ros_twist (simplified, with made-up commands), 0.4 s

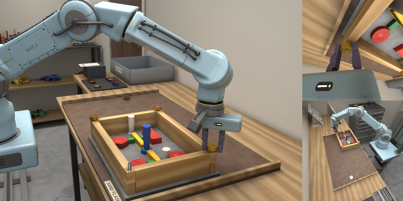R 575 -417 97, 0 0 -100, -73 68 0, 27. Base. Camera 161 -979 445, 39 86 -32, 91 -41 1

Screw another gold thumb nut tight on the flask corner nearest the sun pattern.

twist: {linear: {x: 0.027, y: 0.008, z: 0.001}, angular: {x: 0.00, y: 0.00, z: -1.89}}
gripper: {position: 0.000}
cmd_vel: {linear: {x: 0.000, y: 0.000}, angular: {z: 0.000}}
